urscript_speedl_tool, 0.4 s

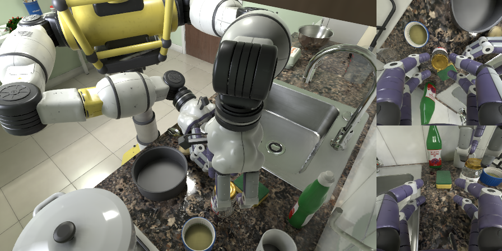R 119 606 463, 58 38 -72, -78 0 -63, 91, tips 29 -59 234, 29 58 235, -29 58 235, -29 -59 234. L 83 525 313, 0 100 0, -8 0 100, 53, tips 29 39 234, 29 -40 234, -29 -40 234, -29 40 234. Camera 1569, -2 70 71, 100 3 0

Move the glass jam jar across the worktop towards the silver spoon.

speedl(in_tool([0.000, 0.000, 0.000, 0.00, 0.00, 0.00]), a=5) # right
rq_move(139) # right
set_thumb([0.000, 0.000, 0.000]) # right
set_index([0.000, 0.000, 0.000]) # right
set_middle([0.000, 0.000, 0.000]) # right
set_ring([0.000, 0.000, 0.000]) # right
speedl(in_tool([0.000, 0.000, 0.049, 0.00, 0.00, 0.00]), a=5) # left
rq_move(198) # left
set_thumb([0.000, -0.003, 0.004]) # left
set_index([0.000, -0.001, 0.003]) # left
set_middle([0.000, -0.001, 0.003]) # left
set_ring([0.000, 0.000, 0.001]) # left
